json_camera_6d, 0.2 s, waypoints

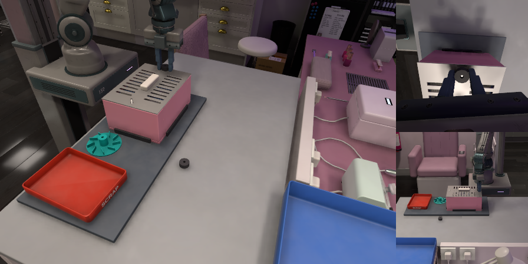R -108 -216 851, -4 76 65, 98 17 -13, 27. Base. Camera 1399, 5 -76 -65
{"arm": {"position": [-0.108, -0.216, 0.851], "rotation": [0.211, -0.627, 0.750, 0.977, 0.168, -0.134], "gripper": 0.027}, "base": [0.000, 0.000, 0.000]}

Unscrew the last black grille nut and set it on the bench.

{"arm": {"position": [-0.108, -0.216, 0.852], "rotation": [-0.264, -0.641, 0.721, 0.963, -0.130, 0.237], "gripper": 0.000}, "base": [0.000, 0.000, 0.000]}
